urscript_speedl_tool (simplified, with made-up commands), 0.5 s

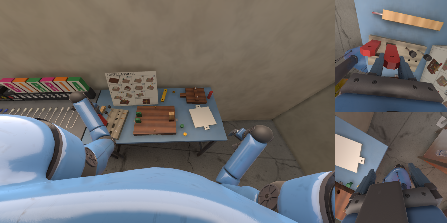R 432 670 218, 15 97 19, 66 5 -75, 94. L -501 710 403, -1 100 1, 12 -1 99, 39. Base. Camera 870, 0 84 54, 100 0 0

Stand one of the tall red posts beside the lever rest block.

right: speedl(in_tool([0.000, 0.000, 0.000, 0.00, 0.00, 0.00]), a=5)
right: rq_move(0)
left: speedl(in_tool([-0.097, 0.057, -0.075, -0.21, 0.11, -0.42]), a=5)
left: rq_move(175)
set_base([0.000, 0.000, 0.000])
